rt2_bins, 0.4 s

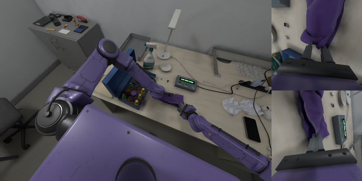R 463 -190 32, 68 34 -65, 69 -1 72, 2. L 478 -1 33, 42 -9 -90, -90 2 -43, 32. Base. Head 25 62. Camera 109 27 697, 43 20 -88, 42 -91 0

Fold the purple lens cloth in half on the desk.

0 128 128 128 128 128 128 246 129 127 129 132 152 131 169 128 128 128 128 128
